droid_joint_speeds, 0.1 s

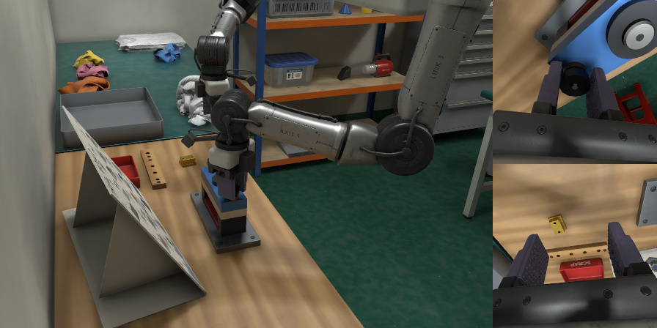R joints 7 56 -50 124 39 -82 63, 284 -278 166, 0 0 -100, 13 99 0, 70. L joints 9 3 -38 96 8 -101 159, 377 35 127, 0 0 -100, -87 -50 0, 31. Torso joints 576. Base. Camera 746 820 633, -40 -79 -46, -89 45 2

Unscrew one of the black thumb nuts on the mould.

[0.00, 0.00, 0.00, 0.00, 0.00, 0.00, 0.00, 0.26, 0.00, 0.00, 0.00, 0.00, 0.00, 0.00, 0.00, 0.51, 0.000, 0.000, 0.000, 0.00]
